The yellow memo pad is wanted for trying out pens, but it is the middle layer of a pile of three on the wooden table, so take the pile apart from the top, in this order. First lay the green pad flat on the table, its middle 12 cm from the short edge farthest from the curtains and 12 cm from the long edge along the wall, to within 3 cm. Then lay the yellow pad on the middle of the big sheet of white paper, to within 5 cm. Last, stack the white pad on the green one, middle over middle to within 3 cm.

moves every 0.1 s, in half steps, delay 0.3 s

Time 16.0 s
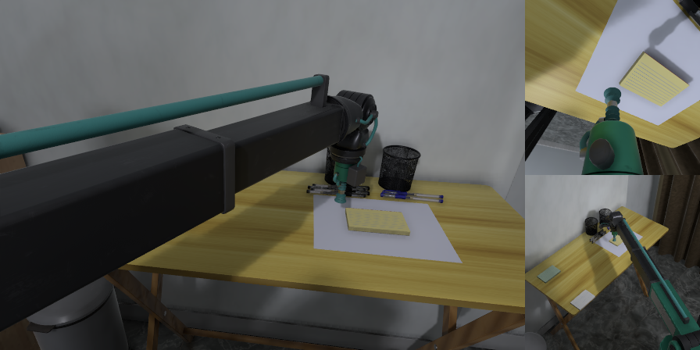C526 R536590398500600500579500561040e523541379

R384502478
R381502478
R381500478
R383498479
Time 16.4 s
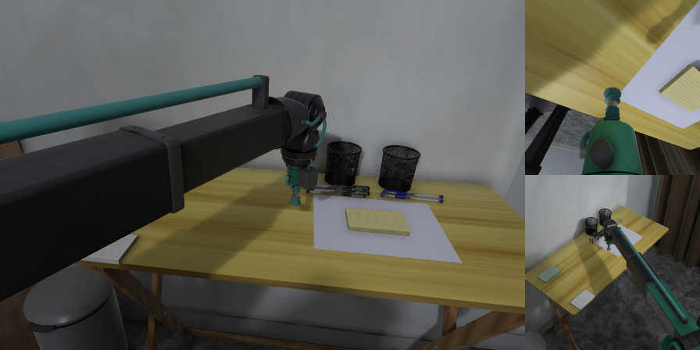C526 R512590394500600500579499561040e500541374

R385500479
R384500481
R385500479
R381500478
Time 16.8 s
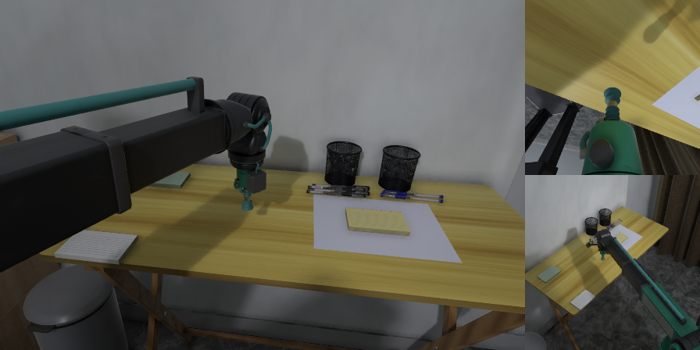C526 R487590389500600500579499561040e477541368

R381500478
R381500478
R385500479
R385500479
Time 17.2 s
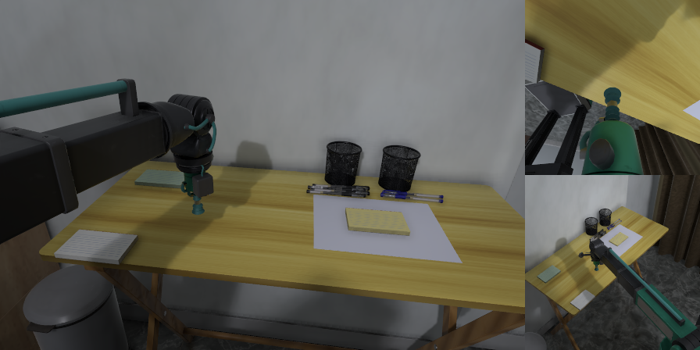C526 R463590385500600500579499561040e456541363

R383500479
R385502479
R392506481
R420512486
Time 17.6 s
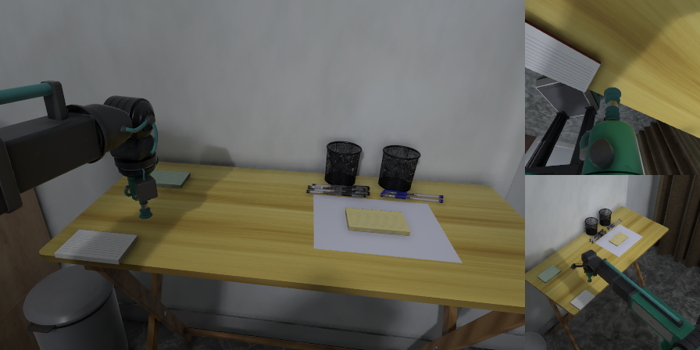C526 R439590381501600500579499561040e434541357

R450516490
R478512495
R493506498
hold
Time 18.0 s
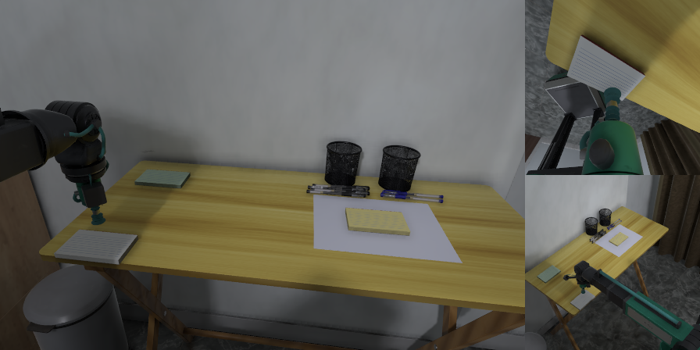C526 R419592377501600500579499561040e416542353

hold
R500516500500500500460
R500534500
R500548500
R501548502
